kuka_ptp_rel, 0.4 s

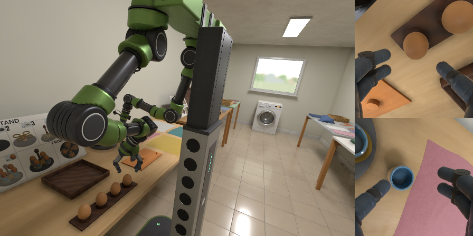R joints -7 7 97 18 -96 65, 577 -163 931, 45 -25 -86, 40 -80 44, 61, tips 0 -40 145, 12 38 146, -12 38 146. L joints -84 -57 137 -33 -103 -44, 153 220 914, 10 -9 -99, 64 77 -1, 59, tips 0 38 145, 12 -38 146, -12 -37 146. Torso joints 728. Base. Camera -336 763 1381, 42 -87 -26, -88 -46 11

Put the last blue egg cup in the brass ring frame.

R: PTP_REL {A1 2.48, A2 2.65, A3 -3.15, A4 5.38, A5 1.17, A6 13.57}
R: GRIP(61.3)
L: PTP_REL {A1 -0.12, A2 0.00, A3 0.00, A4 0.04, A5 -0.07, A6 0.10}
L: GRIP(59.2)
